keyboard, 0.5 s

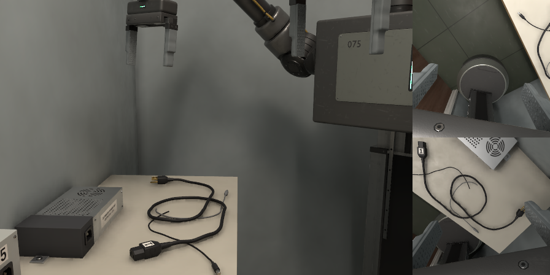R -123 -15 868, -8 100 -4, -75 -3 66, 110. L 176 -26 562, 0 100 0, -65 0 76, 110. Camera 318, 0 17 98, 100 1 0

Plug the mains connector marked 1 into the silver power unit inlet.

R> d16 f19 s118 k9 q17 j10
